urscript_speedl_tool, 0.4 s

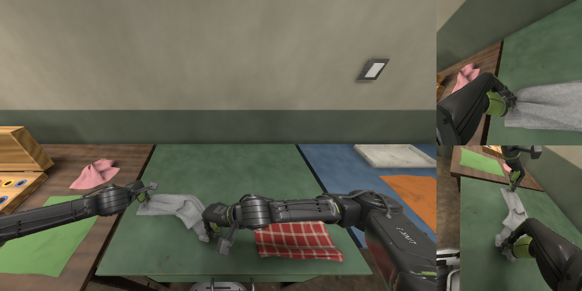R -25 549 181, -13 98 -17, -78 1 62, 0, tips 14 45 124, 23 46 124, 7 56 126, -10 43 56, -22 42 51. L -299 563 308, 7 100 4, 40 1 -92, 0, tips 14 -37 125, 23 -48 125, 5 -49 125, -10 -43 56, -22 -42 51. Base. Head 0 41. Camera 1412, 0 66 75, 100 0 0

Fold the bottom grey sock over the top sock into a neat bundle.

speedl(in_tool([0.011, 0.037, -0.050, 0.13, 0.00, 0.03]), a=5) # right
rq_move(255) # right
set_thumb([0.000, 0.000, 0.000]) # right
set_index([0.000, 0.000, 0.000]) # right
set_middle([0.000, 0.000, 0.000]) # right
set_ring([0.000, 0.000, 0.000]) # right
set_little([0.000, 0.000, 0.000]) # right
speedl(in_tool([0.001, 0.001, 0.000, 0.00, 0.00, 0.00]), a=5) # left
rq_move(254) # left
set_thumb([0.000, 0.000, 0.000]) # left
set_index([0.000, 0.000, 0.000]) # left
set_middle([0.000, 0.000, 0.000]) # left
set_ring([0.000, 0.000, 0.000]) # left
set_little([0.000, 0.000, 0.000]) # left
set_base([0.000, 0.000, 0.000])
set_head([0.00, 0.00])
